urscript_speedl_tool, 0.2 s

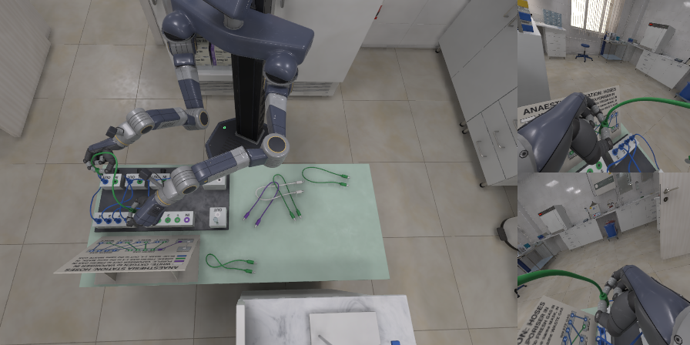R -511 881 326, -22 54 -81, -97 0 26, 3, tips 18 33 107, 18 57 109, 6 45 63, -10 43 56, -22 41 51. L -378 883 198, -74 64 20, 26 1 96, 3, tips 18 -33 107, 18 -57 108, 6 -45 63, -10 -43 56, -22 -41 51. Base. Camera 1963, 4 93 36, 100 -4 0

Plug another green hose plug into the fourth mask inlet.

speedl(in_tool([0.000, 0.000, 0.000, 0.00, 0.00, 0.00]), a=5) # right
rq_move(255) # right
set_thumb([0.000, 0.000, 0.000]) # right
set_index([0.000, 0.000, 0.000]) # right
set_middle([0.000, 0.000, 0.000]) # right
set_ring([0.000, 0.000, 0.000]) # right
set_little([0.000, 0.000, 0.000]) # right
speedl(in_tool([0.000, 0.000, 0.000, 0.00, 0.00, 0.00]), a=5) # left
rq_move(255) # left
set_thumb([0.000, 0.000, 0.000]) # left
set_index([0.000, 0.000, 0.000]) # left
set_middle([0.000, 0.000, 0.000]) # left
set_ring([0.000, 0.000, 0.000]) # left
set_little([0.000, 0.000, 0.000]) # left
set_base([0.004, -0.023, -0.30])
